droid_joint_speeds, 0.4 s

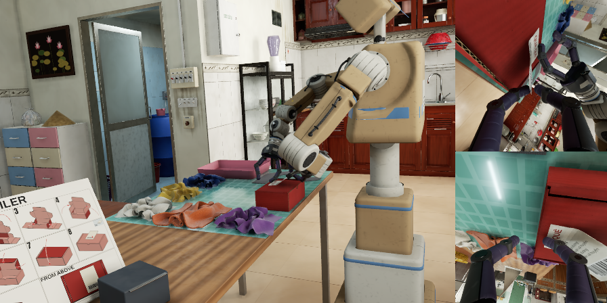R joints 85 12 -122 70 -25 12 -27, 478 -41 895, 13 51 -85, -99 -1 -16, 39, tips 0 -28 146, 0 28 146. L joints 41 26 -105 107 31 -34 -113, 351 -35 923, 59 -70 -41, 57 1 82, 5, tips 0 13 145, 0 -8 145. Torso joints 590. Base. Camera -158 1495 1287, 46 -87 -16, -89 -45 -7

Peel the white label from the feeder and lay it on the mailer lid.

[0.00, 0.00, 0.00, 0.00, 0.00, 0.00, 0.00, 0.63, 0.000, 0.000, 0.000, 0.000, 0.000, 0.000, 0.01, 0.00, 0.01, -0.03, -0.03, 0.02, 0.03, 0.96, 0.000, -0.003, 0.001, 0.000, -0.008, 0.002, 0.000, 0.000, 0.000, 0.000]
